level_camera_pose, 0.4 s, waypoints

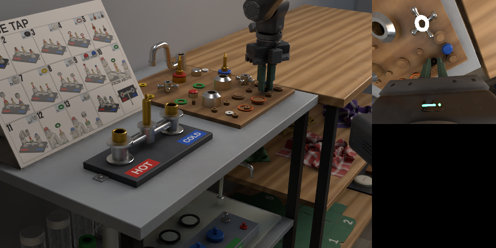R 223 514 1447, 0 100 0, 90 0 44, 15. Base. Camera 546, 1 40 92, 100 -1 0
R556629612500600500590500544015 B500500500

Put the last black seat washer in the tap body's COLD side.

R549617605500600500586500551010
